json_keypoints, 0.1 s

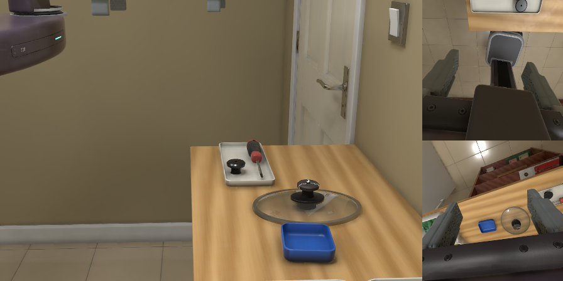R 328 -122 398, 0 0 -100, 0 100 0, 94. L 477 213 376, 0 0 -100, 0 -100 0, 94. Base. Camera 629 -1102 476, -12 94 -31, 99 12 0
{"right": {"points": [328.5, -122.1, 517.9, 328.4, -179.1, 397.9, 328.3, -65.1, 397.9]}, "left": {"points": [477.3, 213.3, 496.5, 477.2, 156.3, 376.5, 477.2, 270.3, 376.5]}, "base": [0.0, 0.0, 0.000]}

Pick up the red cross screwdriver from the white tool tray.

{"right": {"points": [328.5, -122.4, 518.1, 328.3, -179.4, 398.1, 328.3, -65.4, 398.0]}, "left": {"points": [477.4, 213.3, 496.5, 477.3, 156.3, 376.6, 477.3, 270.3, 376.5]}, "base": [53.4, -14.2, 0.050]}
